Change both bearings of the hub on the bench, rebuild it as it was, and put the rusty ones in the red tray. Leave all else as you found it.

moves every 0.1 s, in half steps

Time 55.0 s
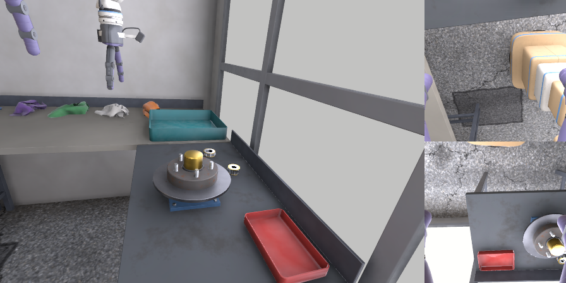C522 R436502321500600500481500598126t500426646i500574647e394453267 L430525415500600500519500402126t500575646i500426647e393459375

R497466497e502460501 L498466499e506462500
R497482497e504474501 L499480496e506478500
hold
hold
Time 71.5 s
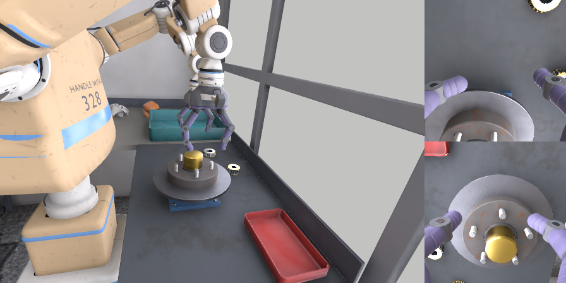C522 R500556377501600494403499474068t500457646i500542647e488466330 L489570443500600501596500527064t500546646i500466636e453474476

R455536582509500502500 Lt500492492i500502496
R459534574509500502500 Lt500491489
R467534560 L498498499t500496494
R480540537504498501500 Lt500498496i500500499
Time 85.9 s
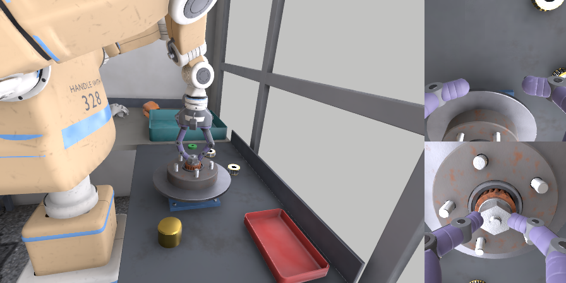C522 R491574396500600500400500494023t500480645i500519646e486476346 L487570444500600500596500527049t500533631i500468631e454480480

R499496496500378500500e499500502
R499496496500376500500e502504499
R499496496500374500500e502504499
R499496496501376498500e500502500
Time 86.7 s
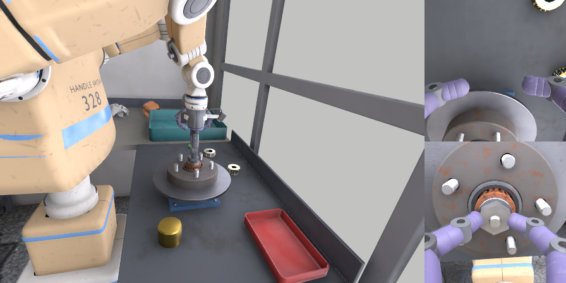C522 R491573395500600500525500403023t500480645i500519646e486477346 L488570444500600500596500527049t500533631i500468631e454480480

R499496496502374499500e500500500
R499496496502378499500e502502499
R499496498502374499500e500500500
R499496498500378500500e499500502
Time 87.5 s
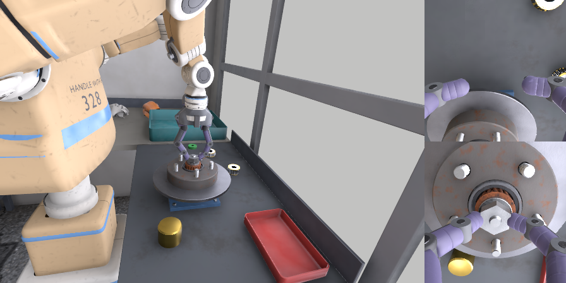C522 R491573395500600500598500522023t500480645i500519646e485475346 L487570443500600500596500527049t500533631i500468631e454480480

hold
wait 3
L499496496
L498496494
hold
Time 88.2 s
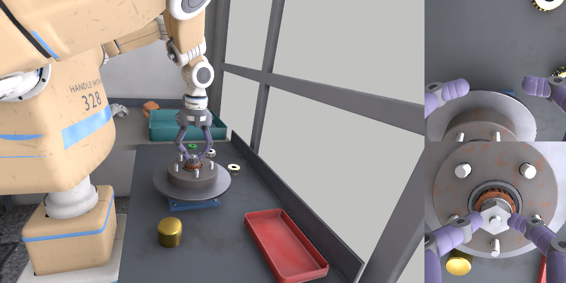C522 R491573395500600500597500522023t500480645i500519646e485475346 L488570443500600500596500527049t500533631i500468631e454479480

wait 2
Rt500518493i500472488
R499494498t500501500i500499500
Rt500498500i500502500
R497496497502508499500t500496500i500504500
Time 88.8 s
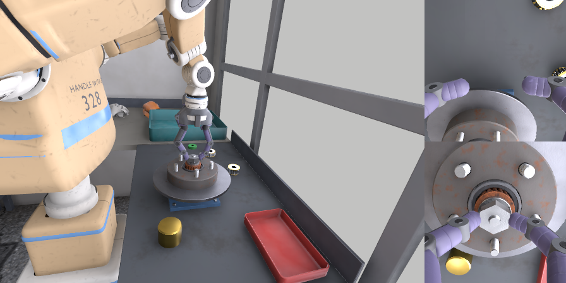C522 R492573395500600500598500522028t500477646i500521647e485475346 L488570443500600500596500527049t500533631i500468631e454479480

R497498497502548499500t500493500i500508500
R497500497500592500500t500492500i500509500
R499500498501618502500t500496500i500506500
R498498499500624500500i500502500
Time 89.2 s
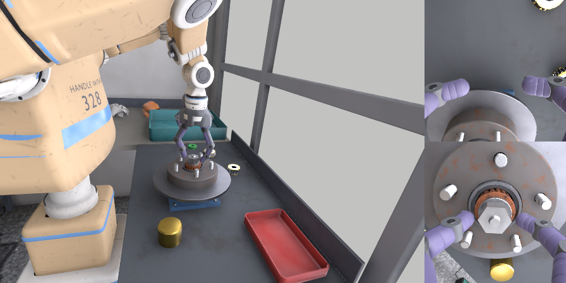C522 R492573395500600501591500458043t500470646i500529647e488478345 L488570443500600500596500527049t500533631i500468631e454479480

R499496498500624500500
R497498497500622500500
R497498497500622500500
R499498496500622500500e507518502
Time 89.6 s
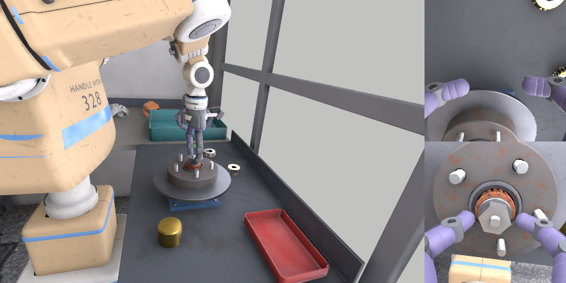C522 R492573395500600500527500404042t500471646i500529647e491483344 L488570443500600500596500527049t500533631i500468631e454479480

R499498496500622500500
R497498497500622500500e501504502
R498498499500624500500e497498503
R498496499500622500500e497498503
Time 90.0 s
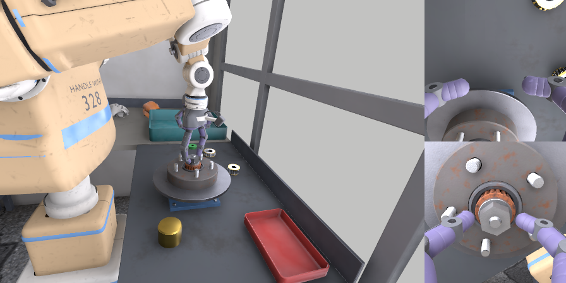C522 R492573395500600500444500417042t500471646i500529647e491484344 L488570443500600500596500527049t500533631i500468631e454479480

R497496497500622500500e499500502
R499498496500624500500e501504502
R499498496500624500500e501504502
R498498499501624502500e501504502
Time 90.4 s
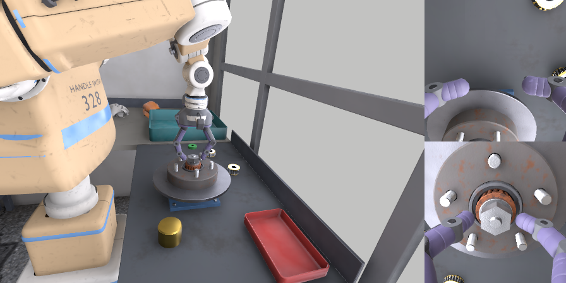C522 R492573395500600500402500480042t500471646i500529647e491485344 L488570443500600500596500527049t500533631i500468631e454479480

R497498497500620500500e501504502
R497498497500624500500e499500502
R499498496500624500500e498498501
R499498498500624500500e500502500
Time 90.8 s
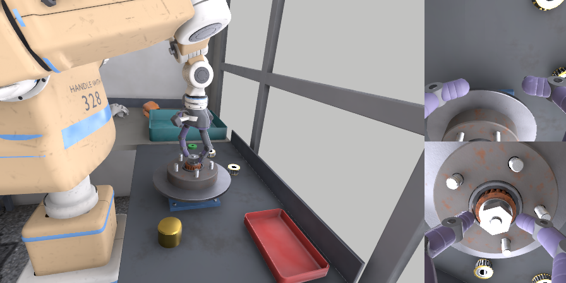C522 R492573395500600500428500570042t500471646i500529647e491484344 L488570443500600500596500527049t500533631i500468631e454479480

R499498498500622500500e500502500
R498496499500624500500e500500500
R497496497500622500500e501500498
R497498497502616499500e502504499
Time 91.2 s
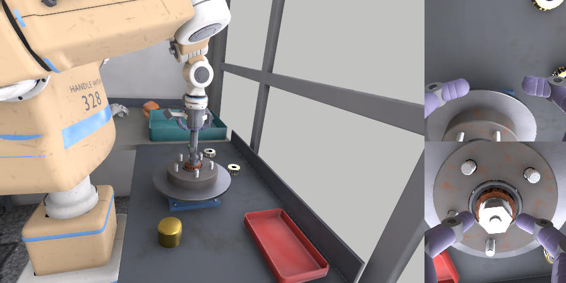C522 R491573395500600500507500600042t500471646i500529647e491484344 L488570443500600500596500527049t500533631i500468631e454479480

R499498496500574500500
hold
hold
R498498499502500499500
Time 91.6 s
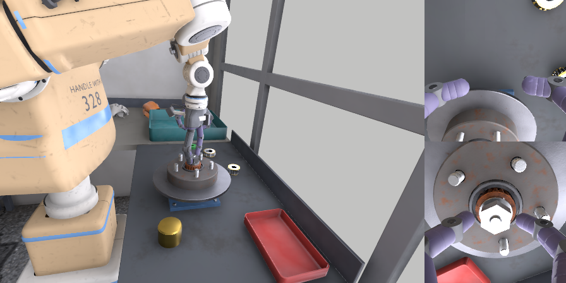C522 R492573395500600500530500596042t500471646i500529647e491485344 L488570443500600500596500527049t500533631i500468631e454480480

hold
R499498496
Rt500504500i500495500
R497498497
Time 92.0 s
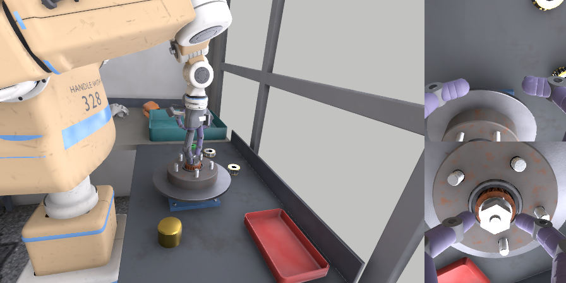C522 R492573395500600500530500595038t500472646i500527647e491485344 L488570443500600500596500527049t500533631i500468631e454480480

Ri500495500
Rt500504501i500495500
Ri500495500
Rt500504500i500495500
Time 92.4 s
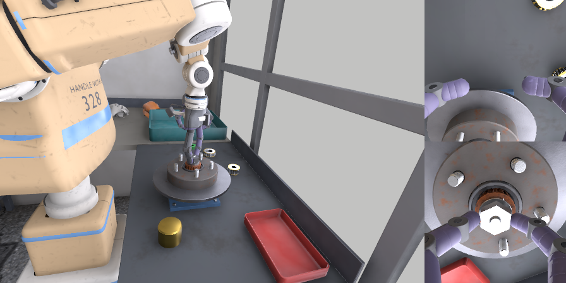C522 R491573395500600500530500596028t500477646i500522647e491485344 L488570443500600500596500527049t500533631i500468631e454480480

Rt500505500i500499500
Rt500503500i500501500
R499498496500492500500t500512496i500482494
R499498498500452500500t500522490i500465483
R499498498500406500500t500531483i500454472e487478506
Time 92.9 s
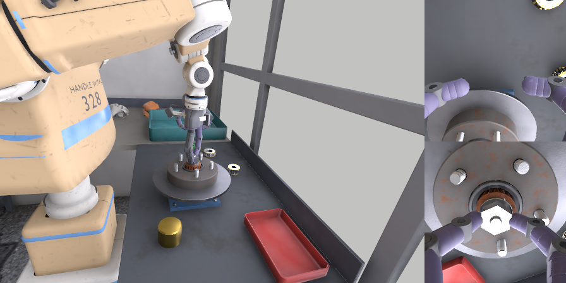C522 R491573395500600500517500599024t500480646i500521647e491485344 L488570443500600500596500527049t500533631i500468631e454480480

R499496498500382500500t500530484i500456473
R499496496500380500500t500531484i500456473
R498496499500378500500t500530484
R498496499500378500500
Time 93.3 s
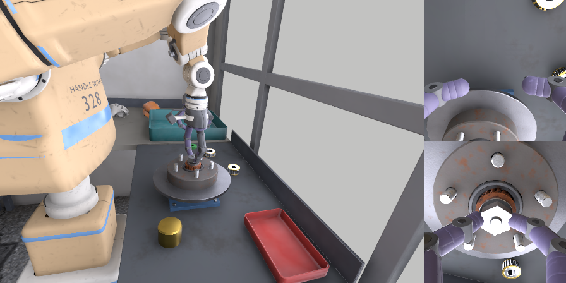C522 R492573395500600500437500578023t500480646i500520646e488479345 L488570443500600500596500527049t500533631i500468631e454480480

R497496497502378499500
R497496497502378499500e492488502
R497496497499376498500e497496503
R497496497499378498500e501504502
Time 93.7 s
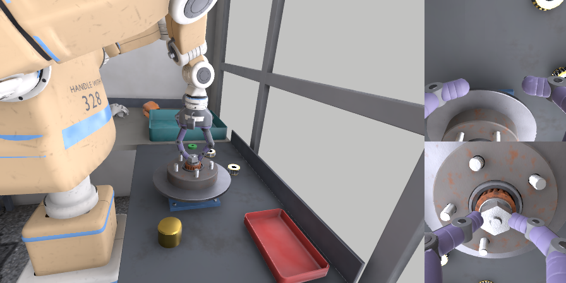C522 R492573395500600500400500501023t500480645i500520646e486476346 L488570443500600500596500527049t500533631i500468631e454479480

R499496496500378500500e502502499
R499496496500378500500e500500500
R499496496500380500500e500500500
R499496496500376500500e500502500
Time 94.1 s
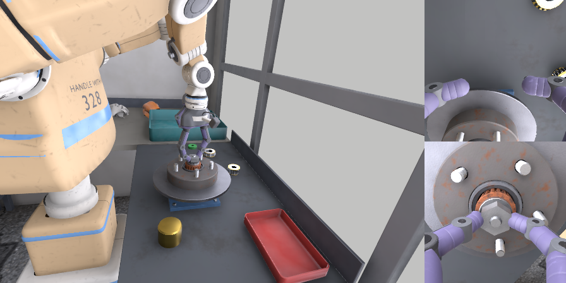C522 R491573396500600500434500425023t500480646i500520646e486476346 L488570443500600500596500527049t500533631i500468631e454479480

R499496496500376500500e500500500
R499496496501374498500e500500500
R499496496502378499500e502502499
R499496496500378500500e500502500
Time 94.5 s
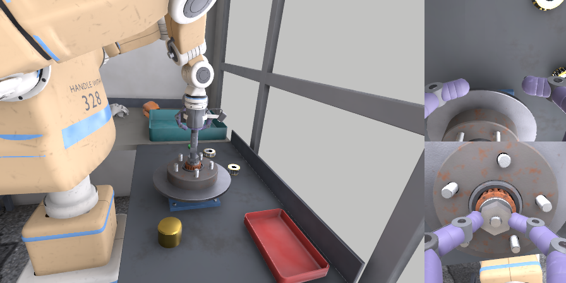C522 R491573396500600500516500401023t500480646i500520646e486476346 L487570443500600500596500527049t500533631i500468631e454479480

R499496496500378500500e500500500
R499496496502378499500e502502499
R499496496502378499500e502502499
R499496496500376500500e498500501
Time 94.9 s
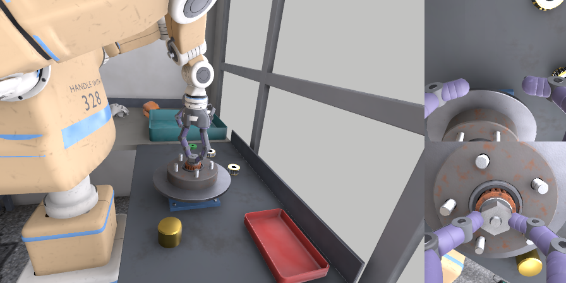C522 R491573395500600500586500449023t500480646i500520646e486476345 L488570443500600500596500527049t500533631i500468631e454479480

R499496496500378500500e499502502
R499496496500386500500e500500500
R499496496500426500500
R499496496500468500500
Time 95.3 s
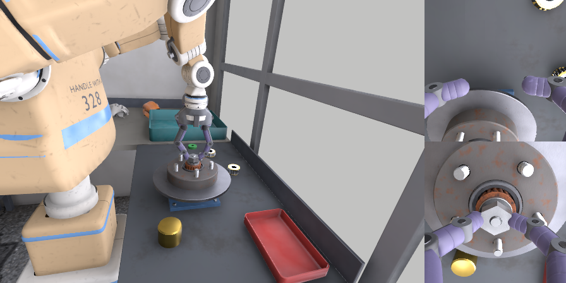C522 R491573395500600500598500520023t500480645i500520646e486476346 L488570443500600500596500527049t500533631i500468631e454479480

hold
hold
R499494498t500523489i500465482
Rt500508497i500487496
Rt500499500i500501500
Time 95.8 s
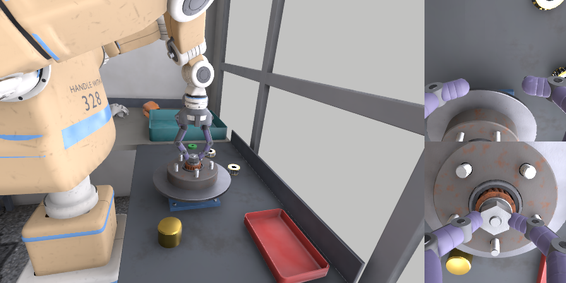C522 R491573395500600500597500523025t500479646i500520646e486476346 L488570443500600500596500527049t500533631i500468631e454480480

R499494496502508499500t500497500i500503500
R499496496500550500500t500496500i500505500
R499498496500594500500t500493500i500508500
R498500499500616500500t500493500
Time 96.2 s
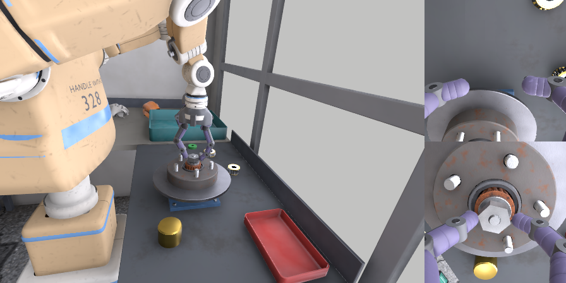C522 R492573395500600500598500480037t500473646i500526647e487477345 L488570443500600500596500527049t500533631i500468631e454479480

R498498499500620500500t500496500i500504500
R498498499500624500500
R497498497500622500500
R497498497500624500500
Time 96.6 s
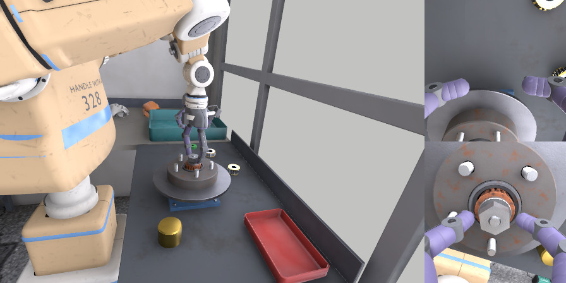C522 R492573395500600500548500412042t500470646i500529647e490483344 L488570443500600500596500527049t500533631i500468631e454480480

R497498497500626500500e506516500
R499498496500624500500e501502502
R498498499500622500500e499500502
R498498499500622500500e499500502
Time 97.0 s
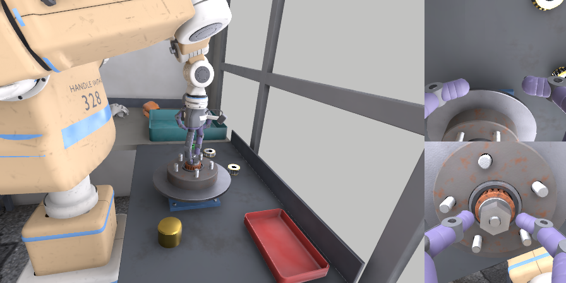C522 R491573395500600500463500407042t500470646i500529647e491484344 L488570443500600500596500527049t500533631i500468631e454479480

R497498497500624500500e499500502
R499496496500624500500
R499496496500624500500e499502502
R499498496500624500500e497498503
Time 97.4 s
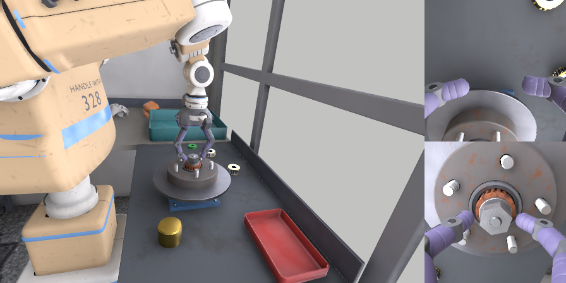C522 R492573395500600500405500469042t500470646i500529647e491485344 L488570443500600500596500527049t500533631i500468631e454479480

R497498497500622500500e497498503
R498498499500622500500e499500502
R498498499500622500500
R499496498500622500500e501502502
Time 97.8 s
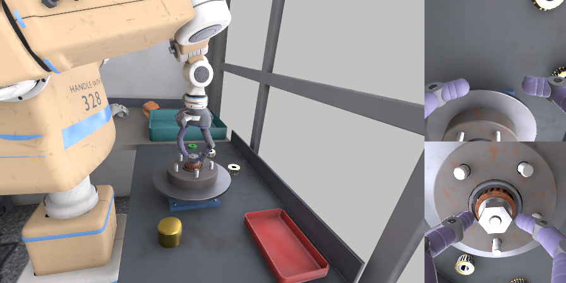C522 R491573395500600500415500553042t500470646i500529647e491485344 L488570443500600500596500527049t500533631i500468631e454479480

R499498496500622500500e498496501
R499498496500622500500e500500500
R497498497500622500500e500502500
R497496497500626500500e502504499
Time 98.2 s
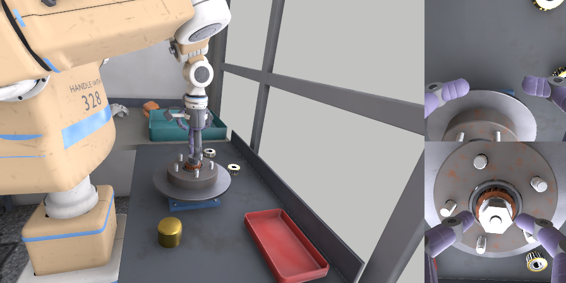C522 R491573395500600500486500599042t500470646i500529647e491484344 L488570443500600500596500527049t500533631i500468631e454479480

R497498497500616500500e500500500
R499498498502574499500
hold
R499496496500506500500
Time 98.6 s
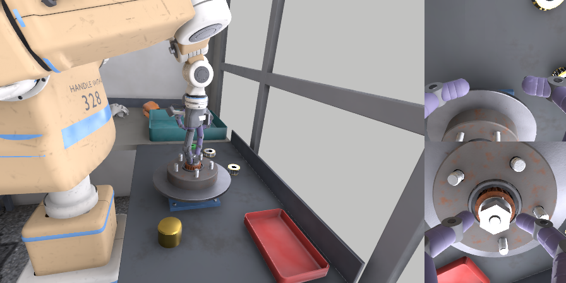C522 R492573395500600500530500596042t500470646i500529647e491484344 L488570443500600500596500527049t500533631i500468631e454479480

hold
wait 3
R498498499
hold
hold
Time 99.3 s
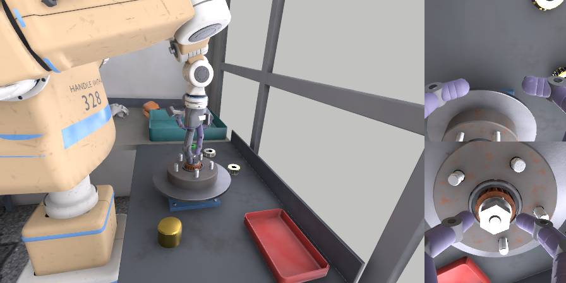C522 R491573395500600500530500596042t500470646i500529647e491484345 L488570443500600500596500527049t500533631i500468631e454479480

hold
R497498497t500505500i500495500
R495498497
Rt500505500i500495500
R499496498t500505500i500495500
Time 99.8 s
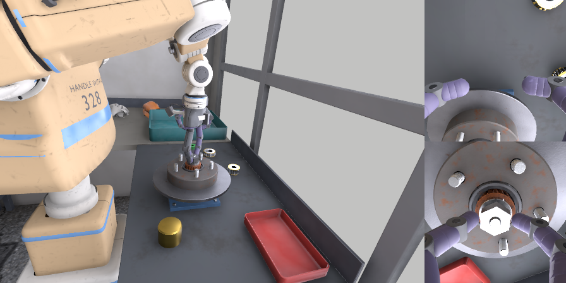C522 R491573395500600500530500596032t500475646i500524647e491485345 L488570443500600500596500527049t500533631i500468631e454479480

Rt500505500i500495500
Rt500505500i500495500
R499498496t500499500i500498500
R499498496500492500500t500512496i500483494
